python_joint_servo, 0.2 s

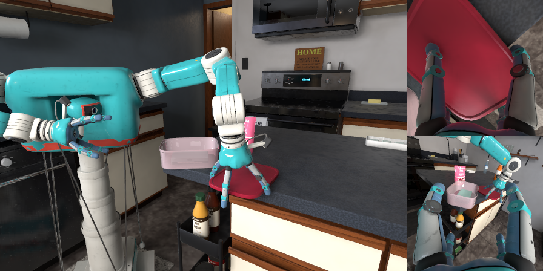R joints 89 36 -94 121 142 21 67, 357 139 117, 8 99 -15, 83 -15 -55, 126, tips 0 -73 123, 73 0 123, 0 73 123, -73 0 123. L joints 93 70 -107 74 -76 79 62, 525 499 0, -14 18 -97, 71 70 2, 126, tips 0 78 120, 81 0 120, 0 -80 119, -81 0 120. Torso joints 418. Camera 1076 301 299, -95 18 -27, 19 98 -2
right.servo_j([1.558, 0.637, -1.634, 2.115, 2.470, 0.362, 1.165])
right.gripper.move(0.126)
right.move_thumb(0.000, -0.073, 0.123)
right.move_index(0.073, 0.000, 0.123)
right.move_middle(0.000, 0.073, 0.123)
right.move_ring(-0.073, 0.000, 0.123)
left.servo_j([1.627, 1.222, -1.874, 1.287, -1.324, 1.384, 1.085])
left.gripper.move(0.126)
left.move_thumb(0.000, 0.078, 0.120)
left.move_index(0.081, 0.000, 0.120)
left.move_middle(0.000, -0.080, 0.119)
left.move_ring(-0.081, 0.000, 0.120)
torso.move(0.418)

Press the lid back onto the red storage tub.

right.servo_j([1.558, 0.638, -1.635, 2.116, 2.470, 0.363, 1.165])
right.move_thumb(0.000, -0.072, 0.123)
left.servo_j([1.636, 1.226, -1.871, 1.287, -1.321, 1.396, 1.081])
left.move_thumb(0.000, 0.041, 0.128)
left.move_index(0.085, 0.000, 0.117)
left.move_middle(0.000, -0.026, 0.127)
left.move_ring(-0.082, 0.000, 0.119)
